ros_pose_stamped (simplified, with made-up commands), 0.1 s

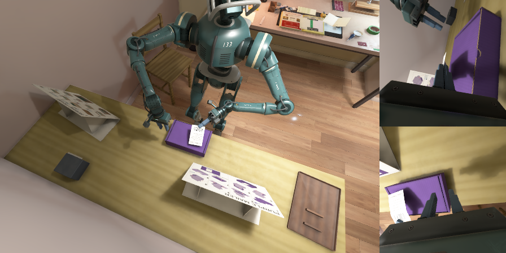R 555 -103 154, 8 15 -98, 10 -98 -15, 30. L 448 74 131, 88 -47 -11, -14 -2 -99, 0. Base. Camera 869 230 1007, -40 -21 -89, -44 90 -2
right_pose: {position: {x: 0.5553, y: -0.1026, z: 0.1535}, orientation: {x: -0.995, y: -0.044, z: -0.046, w: 0.075}}
right_gripper: {position: 0.0298}
left_pose: {position: {x: 0.4484, y: 0.0742, z: 0.1310}, orientation: {x: -0.409, y: 0.623, z: -0.586, w: 0.319}}
left_gripper: {position: 0.0002}
base: {forward: 0.0000, left: 0.0000, turn_left: 0.000}

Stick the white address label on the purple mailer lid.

right_pose: {position: {x: 0.5553, y: -0.1027, z: 0.1534}, orientation: {x: -0.995, y: -0.044, z: -0.045, w: 0.075}}
left_pose: {position: {x: 0.4577, y: 0.0179, z: 0.1228}, orientation: {x: -0.373, y: 0.639, z: -0.609, w: 0.285}}
base: {forward: 0.0000, left: -0.0002, turn_left: 0.000}
